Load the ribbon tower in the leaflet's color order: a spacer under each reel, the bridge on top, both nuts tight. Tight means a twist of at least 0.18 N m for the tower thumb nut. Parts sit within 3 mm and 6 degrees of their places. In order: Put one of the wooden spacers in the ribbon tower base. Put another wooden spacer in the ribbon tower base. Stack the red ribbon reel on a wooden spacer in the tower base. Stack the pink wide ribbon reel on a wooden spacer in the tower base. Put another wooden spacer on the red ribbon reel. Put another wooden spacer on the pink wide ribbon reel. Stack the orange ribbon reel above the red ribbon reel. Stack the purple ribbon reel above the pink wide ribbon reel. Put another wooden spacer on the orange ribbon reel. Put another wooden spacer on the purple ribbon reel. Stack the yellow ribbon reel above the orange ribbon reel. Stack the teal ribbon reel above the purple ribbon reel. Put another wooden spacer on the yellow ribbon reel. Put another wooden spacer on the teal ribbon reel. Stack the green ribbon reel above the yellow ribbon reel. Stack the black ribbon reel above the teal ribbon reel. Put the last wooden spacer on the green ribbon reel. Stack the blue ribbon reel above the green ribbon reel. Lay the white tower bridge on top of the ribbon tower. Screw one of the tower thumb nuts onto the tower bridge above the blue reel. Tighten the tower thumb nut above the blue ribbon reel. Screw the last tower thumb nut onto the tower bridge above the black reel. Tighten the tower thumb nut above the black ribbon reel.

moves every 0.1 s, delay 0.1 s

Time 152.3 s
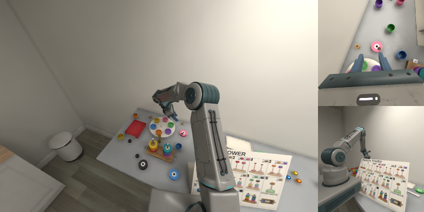C541 R539658402555583502506499400042e543562335

R527534527501480498500
R526535526501480498500
R525534524501482499500e515519511
R522532521501484499500
R516524515501489500500
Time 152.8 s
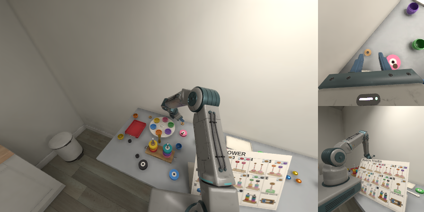C541 R552675415554582521538499408042e549570341

R508516509501494500500
R503506504
R501503501501499500500
hold
hold
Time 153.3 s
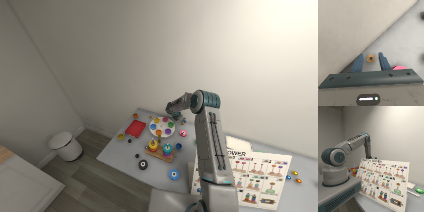C541 R557682420552581528548500412042e551575343

hold
R501507501
R502515501
R502521502
R501520502
